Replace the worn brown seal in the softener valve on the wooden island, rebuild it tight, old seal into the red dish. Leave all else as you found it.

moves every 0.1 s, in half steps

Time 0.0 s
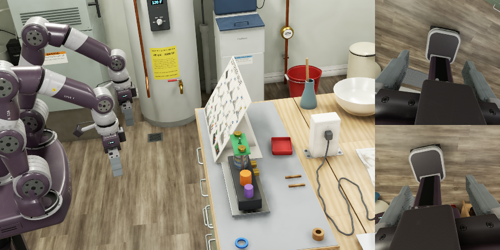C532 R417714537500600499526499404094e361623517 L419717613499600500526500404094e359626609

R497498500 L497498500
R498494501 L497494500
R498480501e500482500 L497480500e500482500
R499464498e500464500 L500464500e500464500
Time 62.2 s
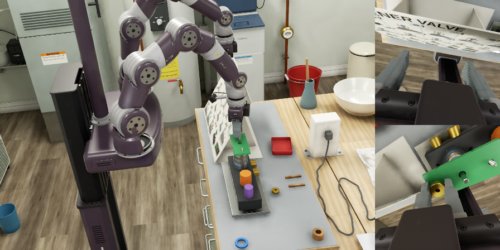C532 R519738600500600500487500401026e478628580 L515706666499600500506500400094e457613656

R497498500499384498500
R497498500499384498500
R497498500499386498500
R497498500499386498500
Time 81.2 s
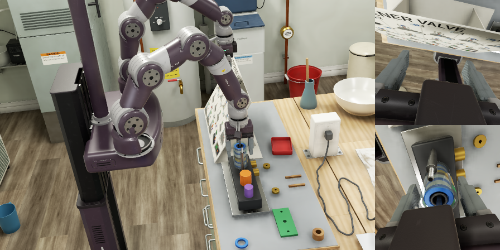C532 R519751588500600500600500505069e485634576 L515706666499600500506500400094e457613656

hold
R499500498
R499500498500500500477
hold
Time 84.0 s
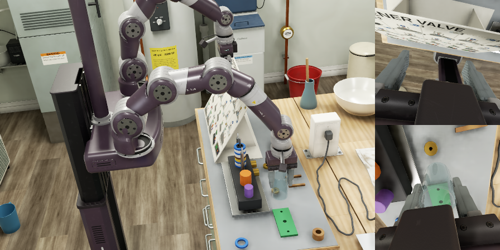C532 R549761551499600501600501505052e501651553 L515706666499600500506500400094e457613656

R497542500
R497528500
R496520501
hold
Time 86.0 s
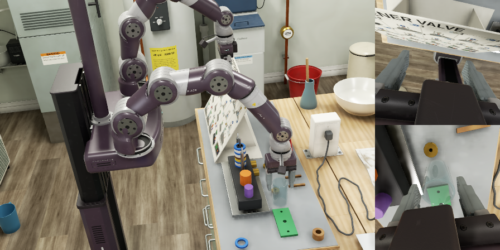C532 R549762551500600500600500505065e502653554 L515706666499600500506500400094e457613656

R492390509
R478382524
R462394545501500502496
R443418567
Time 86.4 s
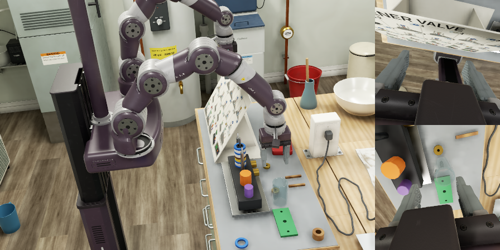C532 R544737558501600500600499505061e492636556 L515706666499600500506500400094e457613656

R428444587501500502496
R420464596
R417476598500500503497
R417478598e454464548 Le501502502
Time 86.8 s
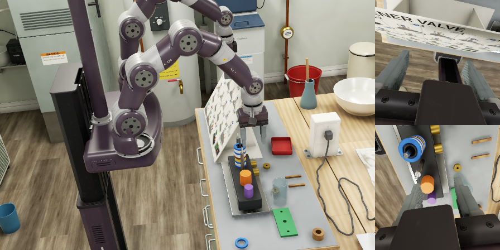C532 R528730577501600499600499505056e480625566 L515706666499600500506500400094e457613656

R426494588
R448534561
R472568529
R490580510
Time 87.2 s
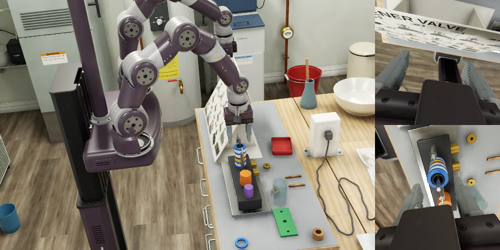C532 R519737588500600499600500505056e478625574 L515706666499600500506500400094e457613656

R497572502
R497554500
R497532500
R496514498
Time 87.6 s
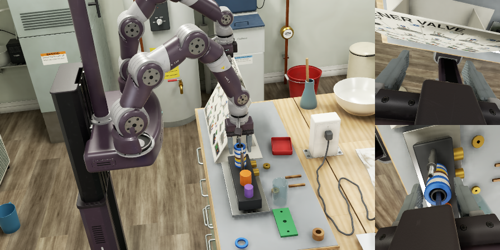C532 R519749589499600500600501505056e484632576 L515706666499600500506500400094e457613656

hold
hold
hold
hold
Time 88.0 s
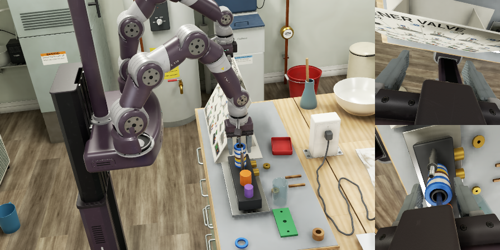C532 R519749589500600500600500505056e484632576 L515706666499600500506500400094e457613656

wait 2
R499498498
hold
R499498498
hold
R499498498500500500480
hold
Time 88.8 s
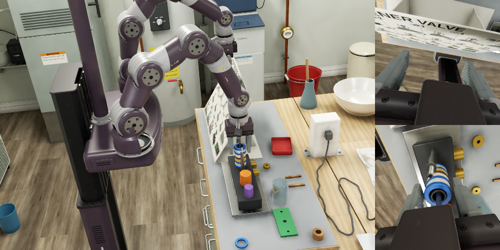C532 R519749589500600500600500505042e484632576 L515706666499600500506500400094e457613656

hold
R497498500
R497496500502500499493
R497484500502500499504
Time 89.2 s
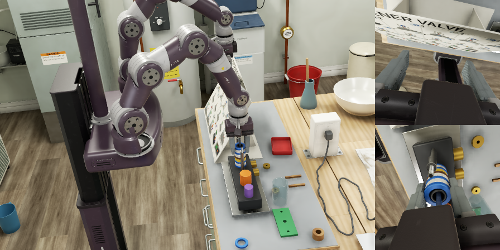C532 R519748589500600501600500505041e484632576 L515706666499600500506500400094e457613656

R498464497
R498444497
R497428500
R503422500
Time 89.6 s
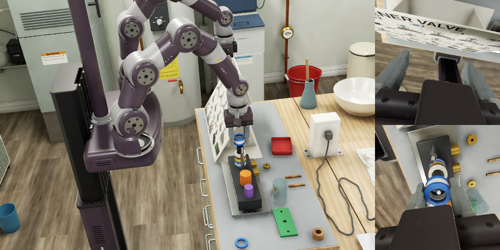C532 R519738588501600501600499505041e479626574 L515706666499600500506500400094e457613656

R516424500
R554448501
R595478502
R616516503
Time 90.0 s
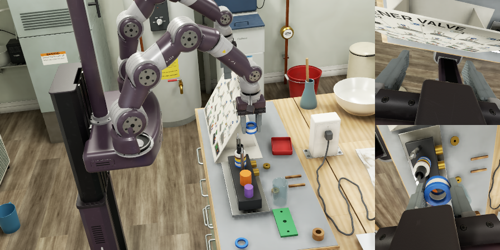C532 R533728589499600500600501505041e480625572 L515706666500600500506500400094e457613656

R614548503
R582584502
R547610499
R520626500
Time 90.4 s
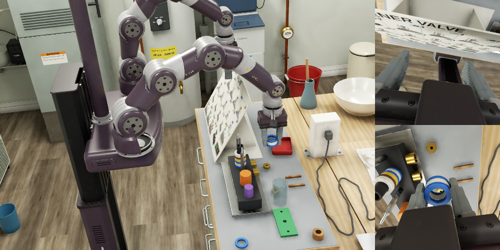C532 R549747589499600500600501505041e496643575 L515706666499600500506500400094e457613656

R504630499
R500626500
R500614500
R497586500
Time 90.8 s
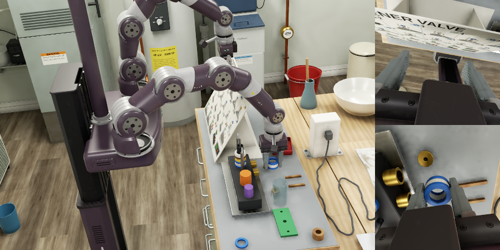C532 R549769589499600500600501505041e503661576 L515706666499600500506500400094e457613656

R496556498
R497534500
R494524499
R497512500
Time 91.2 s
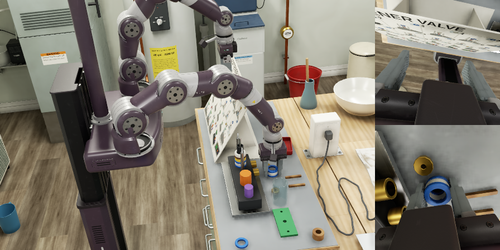C532 R549779589500600500600500505041e504668577 L515706666499600500506500400094e457613656

hold
hold
R499500498500500500514
hold
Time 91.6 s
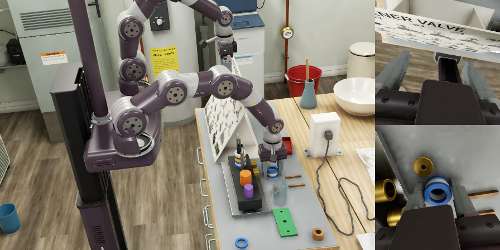C532 R549779589500600500600500505047e504669577 L515706666499600500506500400094e457613656

hold
hold
R497496500
R497482500
R497462500
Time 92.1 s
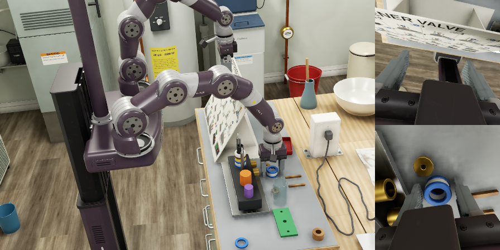C532 R549778589500600500600500505055e504668577 L515706666499600500506500400094e457613656

R497428500
R497396500
R499374498
R497368500
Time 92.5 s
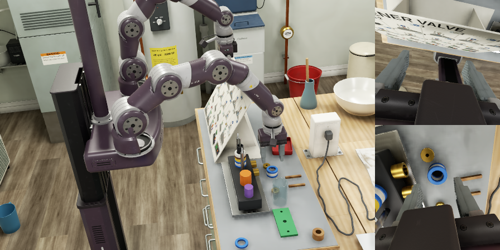C532 R549759589501600501600499505055e500653576 L515706666499600500506500400094e457613656

R489368499
R473372498
R440396498
R406426497
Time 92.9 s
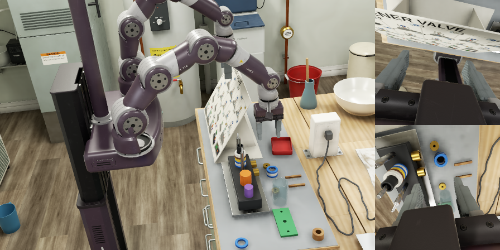C532 R545736589501600501600499505055e489634574 L515706666499600500506500400094e457613656

R382460495
R374488494
R407532494
R455574497
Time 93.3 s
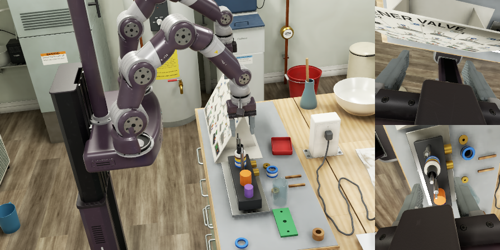C532 R521731589501600501600499505055e476623573 L515706666499600500506500400094e457613656

R486592498
R497586500498500501500
R499566498
R496544498
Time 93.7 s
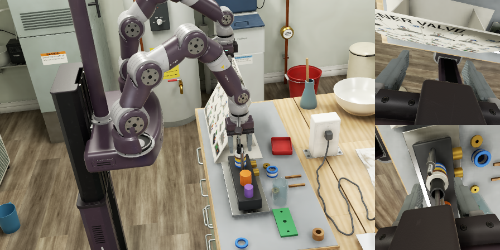C532 R520749589500600500600500505055e484633576 L516706666499600500506500400094e457613656

R496522498
hold
hold
R499498498
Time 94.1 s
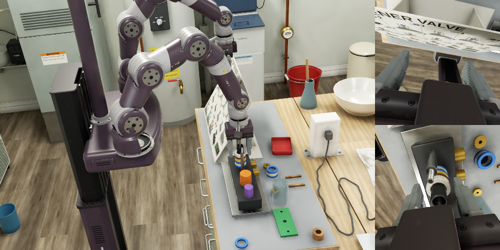C532 R519752589500600500600500505055e485635577 L515706666499600500506500400094e457613656

R497498500500500500479
hold
hold
hold
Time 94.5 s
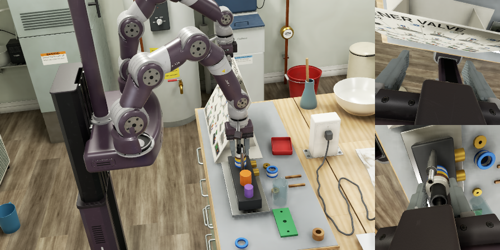C532 R519752589500600500600500505040e485635577 L515706666499600500506500400094e457613656

hold
R499484498500500500493
R499466498500500500504
R497446500
